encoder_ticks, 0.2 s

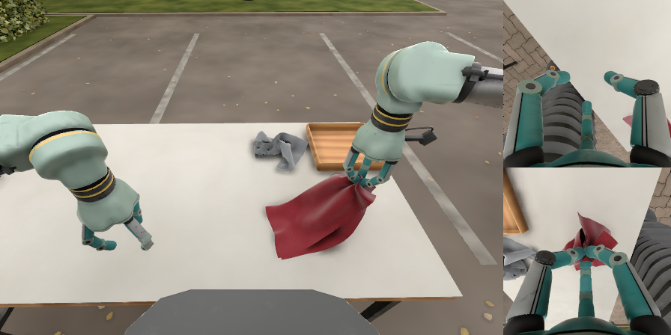R joints 105 49 -99 111 134 -107 -55, 460 -241 1006, 0 0 -100, -87 49 0, 2, tips 0 -13 144, 8 0 146, -6 0 146. L joints 112 56 -114 136 -114 92 50, 348 247 957, 0 0 -100, 100 1 0, 60, tips 0 38 147, 33 -19 146, -33 -19 147. Torso joints 360. Base. Head 0 45. Camera 107 0 1397, 71 0 -71, 0 -100 0
3240,2601,921,3311,3571,826,1423,2,0,-13,144,8,0,146,-6,0,146,3317,2689,746,3600,753,3095,2621,60,0,38,147,33,-19,146,-33,-19,147,360,0,0,2048,2049,2559

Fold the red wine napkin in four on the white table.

3278,2592,921,3270,3623,791,1407,20,0,4,134,-22,-13,122,22,-12,123,3317,2689,746,3600,753,3095,2621,60,0,38,147,32,-18,146,-33,-19,147,360,0,0,2048,2050,2559
